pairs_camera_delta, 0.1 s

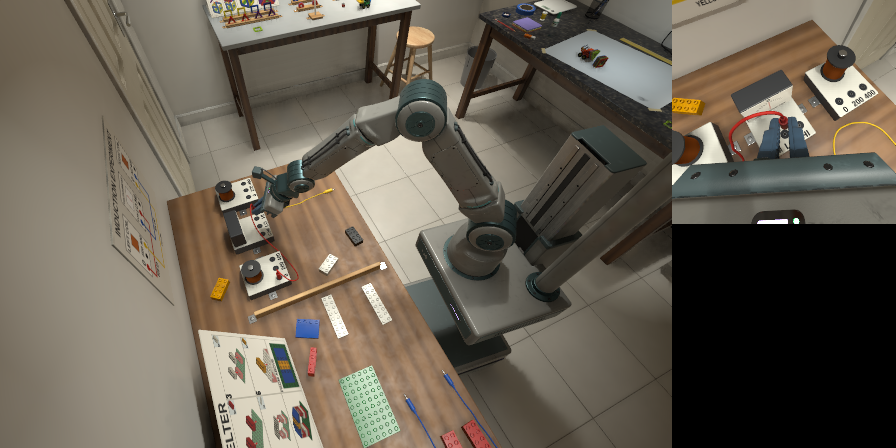R -241 -46 1044, -67 36 65, 6 -85 52, 10. Base. Camera 957, 0 -58 -82

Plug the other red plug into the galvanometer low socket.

position x=+0 y=+21 z=+32 rotation rx=-3.6 ry=+1.2 rz=+2.2 grip=-10 | base forward=+0 left=+0 turn_left=+0.0
